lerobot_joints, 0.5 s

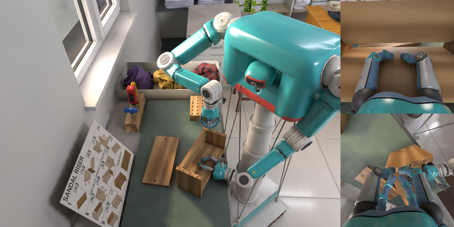R joints 52 34 -76 126 57 -94 49, 265 -106 191, 1 1 -100, 65 76 1, 14, tips 0 -14 123, 13 0 123, 0 13 122, -13 0 123. L joints 3 -12 -4 54 -85 57 -172, 378 -33 58, 42 -90 -6, -63 -34 69, 19, tips 0 18 121, 19 0 123, 0 -14 122, -13 0 122. Torso joints 633. Base. Camera 870 534 1090, -38 -63 -68, -82 57 -7
{"right_j1.pos": 51.8, "right_j2.pos": 34.2, "right_j3.pos": -76.4, "right_j4.pos": 126.3, "right_j5.pos": 56.6, "right_j6.pos": -93.7, "right_j7.pos": 48.9, "right_grip.pos": 11, "right_thumb_x.pos": 0.0, "right_thumb_y.pos": -14.0, "right_thumb_z.pos": 123.2, "right_index_x.pos": 12.9, "right_index_y.pos": 0.0, "right_index_z.pos": 123.1, "right_middle_x.pos": 0.0, "right_middle_y.pos": 13.2, "right_middle_z.pos": 122.5, "right_ring_x.pos": -13.1, "right_ring_y.pos": 0.0, "right_ring_z.pos": 122.9, "left_j1.pos": 2.7, "left_j2.pos": -11.9, "left_j3.pos": -3.6, "left_j4.pos": 54.3, "left_j5.pos": -85.4, "left_j6.pos": 56.7, "left_j7.pos": -171.9, "left_grip.pos": 15, "left_thumb_x.pos": 0.0, "left_thumb_y.pos": 18.3, "left_thumb_z.pos": 121.4, "left_index_x.pos": 19.3, "left_index_y.pos": 0.0, "left_index_z.pos": 122.5, "left_middle_x.pos": 0.0, "left_middle_y.pos": -13.7, "left_middle_z.pos": 122.4, "left_ring_x.pos": -13.4, "left_ring_y.pos": 0.0, "left_ring_z.pos": 121.8, "t1.pos": 632.6, "forward.pos": 0.0, "left.pos": 0.0, "turn_left.pos": 0.0}

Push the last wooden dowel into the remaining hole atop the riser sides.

{"right_j1.pos": 52.4, "right_j2.pos": 34.2, "right_j3.pos": -75.7, "right_j4.pos": 126.8, "right_j5.pos": 57.5, "right_j6.pos": -94.4, "right_j7.pos": 49.4, "right_grip.pos": 16, "right_thumb_x.pos": 0.0, "right_thumb_y.pos": -19.1, "right_thumb_z.pos": 123.5, "right_index_x.pos": 19.3, "right_index_y.pos": 0.0, "right_index_z.pos": 123.1, "right_middle_x.pos": 0.0, "right_middle_y.pos": 19.3, "right_middle_z.pos": 123.0, "right_ring_x.pos": -19.2, "right_ring_y.pos": 0.0, "right_ring_z.pos": 123.2, "left_j1.pos": 2.7, "left_j2.pos": -11.8, "left_j3.pos": -3.6, "left_j4.pos": 54.3, "left_j5.pos": -85.4, "left_j6.pos": 56.8, "left_j7.pos": -171.9, "left_grip.pos": 3, "left_thumb_x.pos": 0.0, "left_thumb_y.pos": -3.2, "left_thumb_z.pos": 108.0, "left_index_x.pos": -15.2, "left_index_y.pos": -2.0, "left_index_z.pos": 94.5, "left_middle_x.pos": -1.0, "left_middle_y.pos": 20.8, "left_middle_z.pos": 90.9, "left_ring_x.pos": 19.1, "left_ring_y.pos": -2.0, "left_ring_z.pos": 92.3, "t1.pos": 632.8, "forward.pos": -0.3, "left.pos": 0.0, "turn_left.pos": 0.0}
